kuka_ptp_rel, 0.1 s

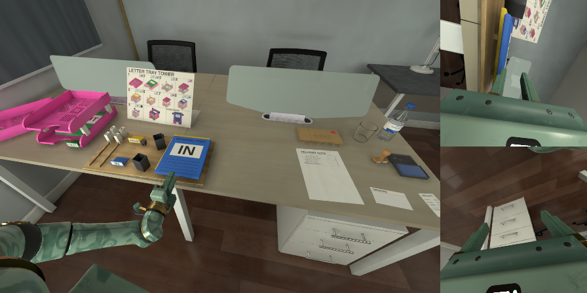R joints -45 -3 19 122 39 -59 -8, 169 -326 725, 41 0 -91, -2 100 -1, 110. L joints 13 48 -62 89 -56 -75 63, 466 351 825, 98 17 -1, 1 0 100, 30. Torso joints 363. Base. Head 20 44. Camera 133 28 1404, 68 25 -69, 34 -94 0

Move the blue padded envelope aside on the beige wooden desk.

L: PTP_REL {A1 0.99, A2 -1.64, A3 -0.36, A4 -3.52, A5 -1.26, A6 1.00, A7 1.53}
